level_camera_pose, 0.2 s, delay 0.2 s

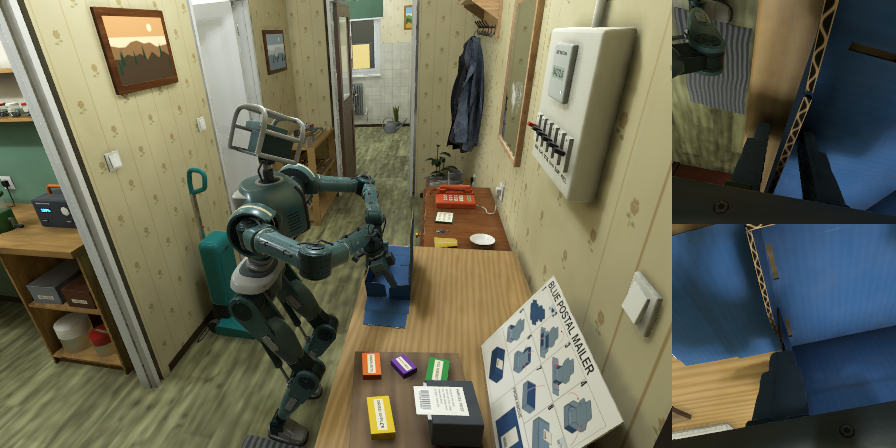R 146 784 1098, 41 91 -9, 21 0 98, 0. L 88 837 1260, -8 94 -34, 98 1 -22, 27. Base. Camera 856, -3 44 90, 100 7 0
R536696524541591491521500598000 L522709565492594466598501478027 B500500500

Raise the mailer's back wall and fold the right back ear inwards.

R537697524540591491521500598000 L522709565492594466598501479048
